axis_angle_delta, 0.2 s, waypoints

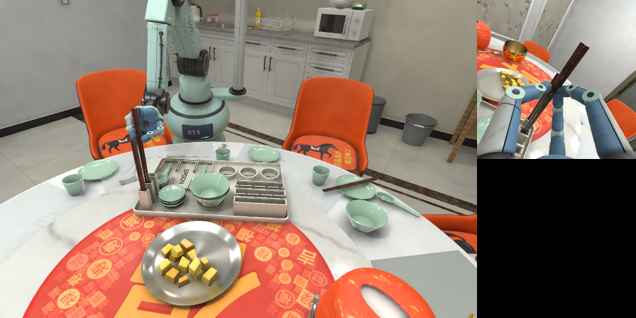R 582 -137 250, 100 -7 0, -7 -100 1, 7, tips 0 -17 146, 6 7 143, -6 7 143. Base. Camera 1200 28 569, -83 12 -54, 13 99 2

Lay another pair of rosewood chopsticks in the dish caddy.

position: 0.0 0.0 -0.5; gripper: 0.0; thumb: 0.0 1.6 -0.8; index: -1.1 -1.1 -0.8; middle: 1.2 -1.0 -0.9
base: 0.0 0.0 0.0
